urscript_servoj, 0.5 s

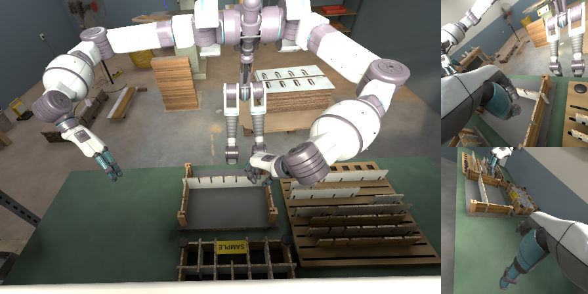R joints 98 86 -82 92 117 -60 -51, 624 -576 187, 0 0 -100, 66 75 0, 119, tips 21 -14 152, 30 130 154, 6 130 155. L joints 102 26 -88 77 124 -83 -88, 690 -14 147, -5 -6 -100, 70 71 -7, 13, tips 21 -41 153, 30 -74 154, 6 -75 155. Torso joints 497. Base. Camera 1138 -123 772, -70 -4 -71, 1 100 -6
servoj([1.7114, 1.5008, -1.4307, 1.6066, 2.0396, -1.0402, -0.8963]) # right
rq_move(0) # right
set_thumb([0.021, -0.014, 0.152]) # right
set_index([0.030, 0.130, 0.154]) # right
set_middle([0.006, 0.130, 0.155]) # right
servoj([1.7856, 0.4493, -1.5397, 1.3432, 2.1711, -1.4473, -1.5305]) # left
rq_move(226) # left
set_thumb([0.021, -0.041, 0.153]) # left
set_index([0.030, -0.074, 0.154]) # left
set_middle([0.006, -0.075, 0.155]) # left
set_torso([0.497])
set_base([0.000, 0.000, 0.0000])

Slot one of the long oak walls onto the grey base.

servoj([1.7102, 1.4999, -1.4319, 1.6056, 2.0395, -1.0401, -0.8969]) # right
servoj([1.7865, 0.6693, -1.5507, 1.4639, 2.1009, -1.1040, -1.1303]) # left
set_thumb([0.021, -0.040, 0.153]) # left
set_base([0.000, 0.000, 0.0001])
